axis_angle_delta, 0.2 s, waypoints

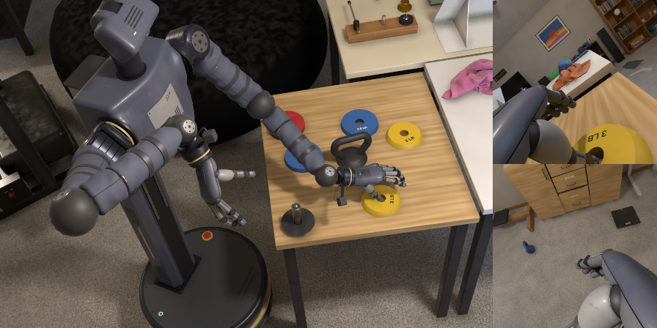R 450 -180 518, 62 39 -68, 13 -90 -41, 96, tips 15 -12 123, 21 106 124, 4 106 125, -13 107 122, -28 104 102. L 659 299 46, 48 28 -83, -72 -43 -55, 77, tips 19 -7 127, 21 -99 126, 4 -99 125, -13 -100 122, -28 -99 105. Base. Camera 975 -871 1640, -38 53 -76, 89 44 -14

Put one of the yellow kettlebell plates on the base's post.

right position: -0.2 0.0 0.1; rotation: 0.25 -0.91 -0.32 0.1
left position: -8.2 -1.4 -0.5; rotation: 0.50 0.86 -0.06 0.8; gripper: 9.6; thumb: -0.6 2.2 -0.6; middle: 0.0 0.0 0.0; ring: 0.0 0.0 0.0; little: 0.0 0.0 0.0
base: 0.0 0.0 0.0
